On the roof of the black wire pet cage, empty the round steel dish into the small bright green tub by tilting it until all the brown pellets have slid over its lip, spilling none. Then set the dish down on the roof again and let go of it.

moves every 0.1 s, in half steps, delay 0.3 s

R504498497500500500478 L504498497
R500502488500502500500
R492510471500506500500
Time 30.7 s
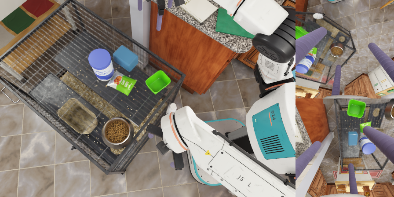C570 R511660392500600500512500401116e588608331 L521674273500600500512500401116e600609213

R484522450498512498500
R477532433497516496500
R473536424497518496500e483520463
R472538416496520499500e487520464
R473540413496522499500e497508482
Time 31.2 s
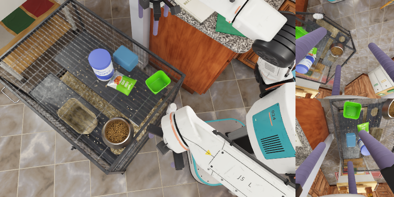C570 R508664385501600499505499400094e587609328 L521674273500600500512500401116e600609213

R473540413495522497500e502498500
R472538416496522499500e499498506
R470540416496520499500e493504503
R469542414496520499500e488504510
R469542414495520497500e485504515
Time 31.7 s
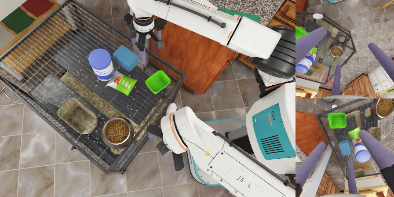C570 R500676361503600495485496401094e587611321 L521674273500600500512500401116e600609213

R472542416493522497500e480506514
R472544416494522499500e477512508
R472546418496520499500e473516507
R472548420496520499500e467518510
R470550420496520499500e466524502
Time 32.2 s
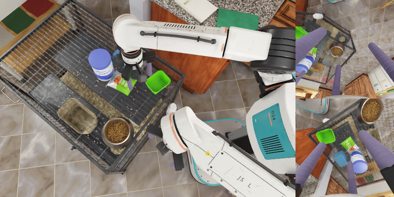C570 R491688337505599490465493407094e584612323 L521674273500600500512500401116e600609213

R470552420496522499500e461530499
R470554420494522499500e460532495
R473556424494520499500e459534498
R475558425496520499500e458538494
R474558428496522499500e459544488
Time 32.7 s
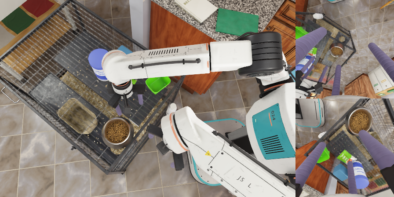C570 R482703315505599486446491416094e577617323 L521674273500600500512500401116e600609213

R474562428496522499500e457548490
R474564430496520499500e459552488
R477564435496520499500
R481562443496518499500e463554489
R485550454496514501500e469544498
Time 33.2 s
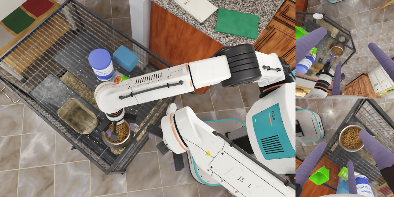C570 R474720294505598482430490429094e567628320 L521674272500600500512500401116e600609213

R488536468496512501500
R494520481498508500500
hold
R502498500
L502498502
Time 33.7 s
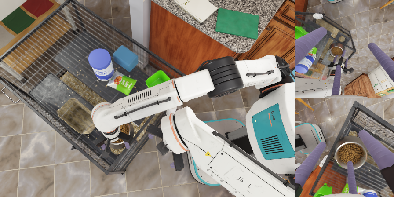C570 R469734281503597478420489441094e559639317 L521674272500600500512500401116e600609213

hold
hold
hold
R505496503
hold
hold
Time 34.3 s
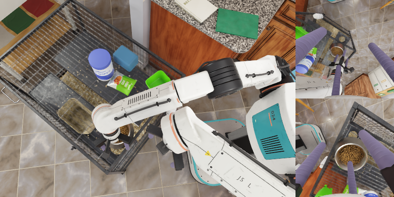C570 R469735280503597478420489441094e558640317 L521674273500600500512500401116e600609213

hold
R502502500500500500460
R502518498500500500460
R503536493500500500460
R502552491500500500460e479532506
R501560494500500502481e476534511
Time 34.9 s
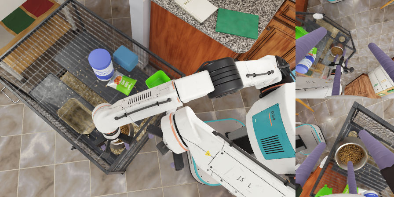C570 R469735280503597478420489441094e559640317 L521674273500600500512500401116e600609214

R502554498e480532504
R504542499e485528497
R506538499e487528496
R502528498e487524498
R500508500e492514500
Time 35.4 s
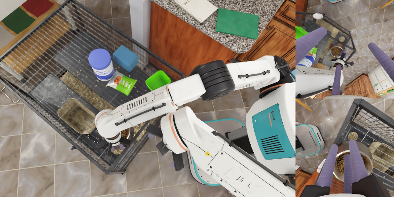C570 R469748279502598478420489441035e555646317 L521674273500600500512500401116e600609214

Re496508501 L504498501
R504494501
R504490501
hold
hold
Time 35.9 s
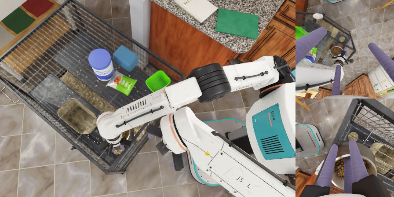C570 R469754279503598478420489441035e553648317 L521674273500600500512500401116e600609213

hold
hold
hold
hold
hold
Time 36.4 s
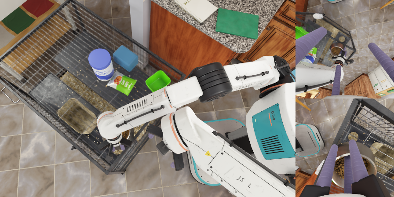C570 R469753279502598478420489441035e554648317 L521674273500600500512500401116e600609213

hold
hold
R502498500500500500466
hold
hold
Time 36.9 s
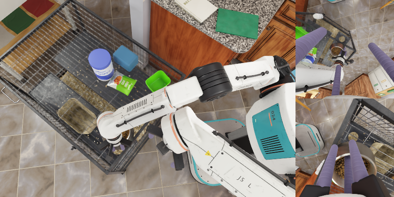C570 R469753279502598478420489441035e554648317 L521674273500600500512500401116e600609213

hold
R502494502
R503480506
R504462509498500500500
R509440513
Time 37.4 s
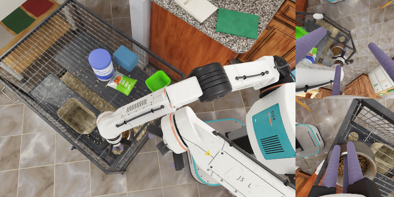C570 R469753279503598478420489441022e554648317 L521674273500600500512500401116e600609213

R516426517
R527416523
R540418529
R555430540495498497500
R565444551487498496500
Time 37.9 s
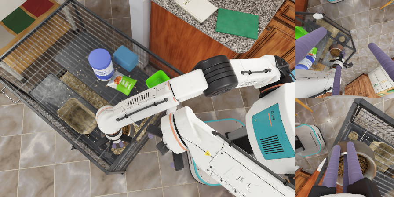C570 R470742281502597477420488442021e557640320 L521674273500600500512500401116e600609213

R568452556479500496500e538442570
R570456556473500495500
R572462555471500495500
R574464557471500495500
R572466557470498493500
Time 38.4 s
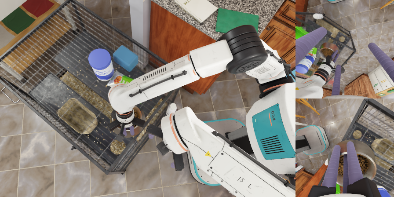C570 R485725293503594467420483443021e570620332 L521674273500600500512500401116e600609213

R572468557468498494500
R572472559469500496500
R573472561471500495500e542506604
R568474556473498495500e538512592
R558478550475498495500e534518583
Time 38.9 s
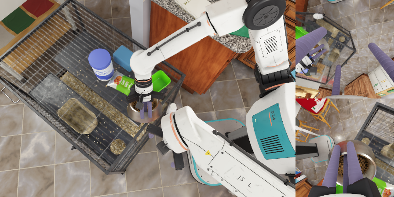C570 R504715308507580441419470450021e582612364 L521674273500600500512500401116e600609213

R546484538481498496500
R534490526487498498500
R519494513494500499500
R509496504498500498500
hold
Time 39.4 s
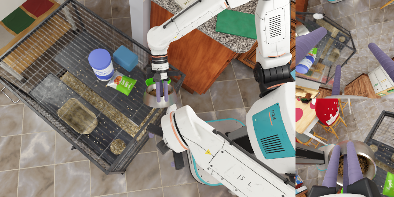C570 R520709323509562422418461459021e595614389 L521674273500600500512500401116e600609213

hold
R502498498
hold
hold
R503496495
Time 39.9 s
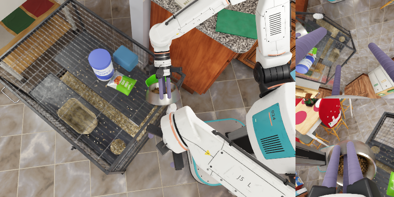C570 R523709325510560420418460460021e596615392 L521674273500600500512500401116e600609213

hold
R502498498
R502498500
hold
R502494502498500500500
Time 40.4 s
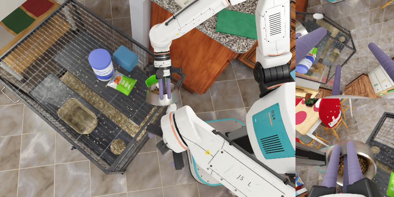C570 R523709325510560420418460460021e596615392 L521674273500600500512500401116e600609213

R503488506490500500500
R501484516481502497500
R501480526475504495500
R500482531473504495500
R500484531473504497500
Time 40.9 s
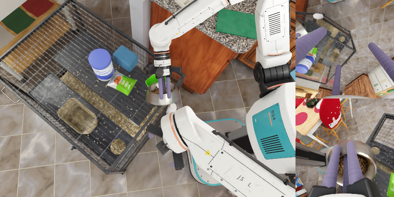C570 R522708325510557418417459461022e596616394 L521674273500600500512500401116e600609213

R501488524477504496500
R501490518481502497500
R501492516484500499500
R501494516485500499500
R501496514485500499500
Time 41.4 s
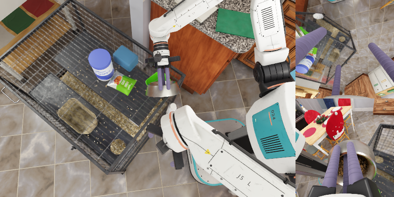C570 R522705334509535407414455475021e597628409 L521674273500600500512500401116e600609213

R500494512485500499500
R500494512485500499500
R502496512485500499500
R502496512485500499500
R500496512485500499500
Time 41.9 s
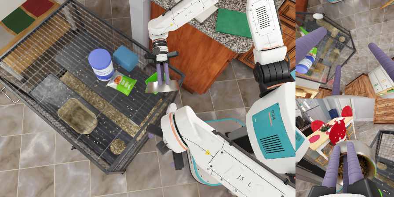C570 R521704338509520402414453482021e597637417 L521674273500600500512500401116e600609213

R500496512485500499500
R502496512485502497500
R503496514485500499500
R501496514485500499500
R500498512485500499500
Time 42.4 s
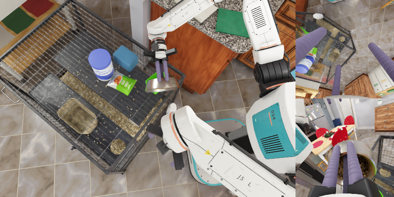C570 R520704342509508401413452488021e596646422 L521674273500600500512500401116e600609213

R502498512485500499500
R503498514485500499500
R503498514485500499500
R501500514485500499500
R501500514485500499500
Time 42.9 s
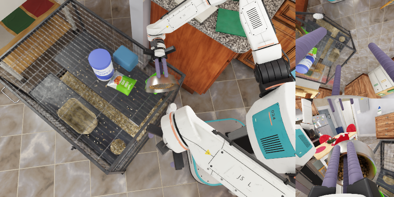C570 R520704347509493401412453496021e596655426 L521674273500600500512500401116e600609213

R503500514485500499500
R501500514485500497500
R501500514485500499500
R503500514484500499500
R503500514483502497500
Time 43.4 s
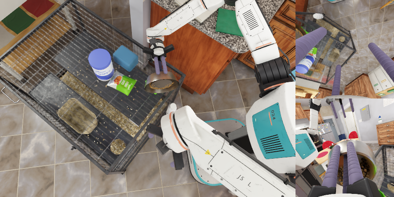C570 R520705351509480402411454501021e596664429 L521674273500600500512500401116e600609213

R503502516483502497500
R503502516484500499500
R503504516484500499500
R503500516481500497500
R503494516481500497500
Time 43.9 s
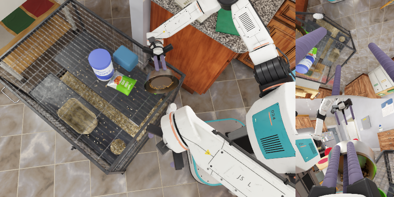C570 R519706356507464407410457509021e594672431 L521674273500600500512500401116e600609213

R503484516482500499500
R503472516482500499500
R501466516481500497500
R501468516483500497500
R502476510487500498500
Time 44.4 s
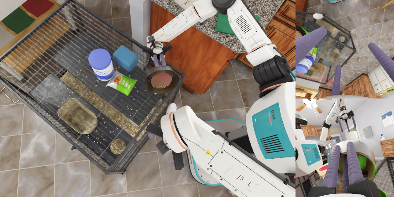C570 R519706361507451413410460515021e592678430 L521674273500600500512500401116e600609213

R503486504
hold
R504496497
hold
hold
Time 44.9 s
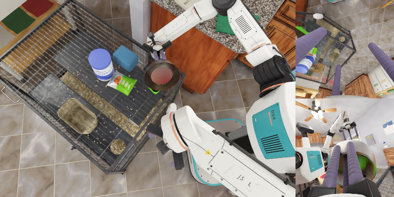C570 R518700365506439421409464521021e593681431 L521674273500600500512500401116e600609213

hold
R504494497
hold
hold
hold
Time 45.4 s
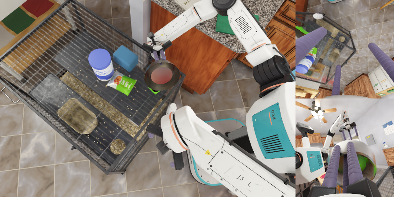C570 R518700365506439421409464521021e593681431 L521674273500600500512500401116e600609213

hold
hold
hold
hold
hold
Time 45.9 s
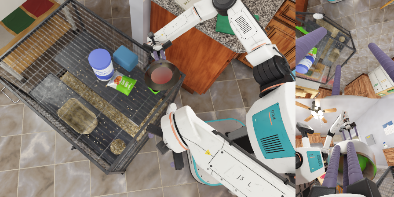C570 R518699365506439421409464521021e593681431 L521674273500600500512500401116e600609213

hold
hold
hold
R506508491506500501500
R506522480515500501500
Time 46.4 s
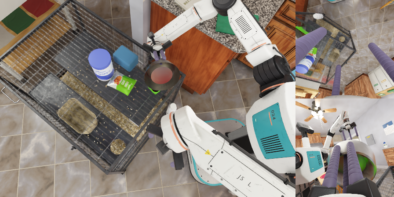C570 R518699365506439421409464521021e593681431 L521674273500600500512500401116e600609213

R505532473521500502500e482480489
R506534466527500503500e484472489
R505512462531500504500e508476500
R505490462534498506500e531482510
R507480464536500505500e538494515
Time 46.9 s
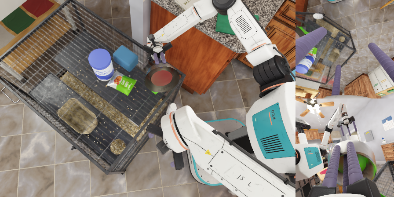C570 R519703362506445417409462518021e592678431 L521674273500600500512500401116e600609213

R507476462533500504500e542500516
R509476460533500504500e539504515
R508476458533502504500e533508512
R506476458535502503500e524502508
R508478458536500505500e515492503
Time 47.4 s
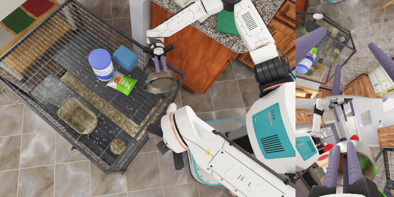C570 R520704351509476403411454503021e600675433 L521674273500600500512500401116e600609213

R497484454536500505500e490468492
R481490445533502504500e469432477
R468498437533502504500e448418463
R457504433533500504500e437432457
R450508432533500504500e431434446
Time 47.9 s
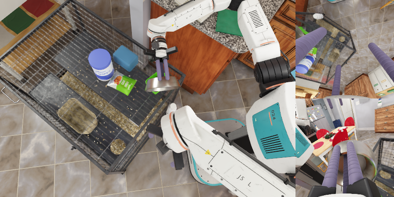C570 R520699340509510401413452487021e606673435 L521674273500600500512500401116e600609213

R451512434531502504500
R451514434531502504500
R449516434534502506500
R448518433534502506500
R447522435533502504500
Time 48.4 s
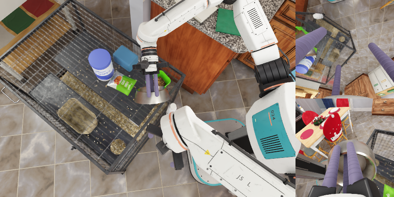C570 R508701322508541409415455472021e589653422 L521675273500600500512500401116e600609213

R447524437533502504500
R447526437534502506500
R448530439534502506500
R448536441534500506500
R446544443534500506500
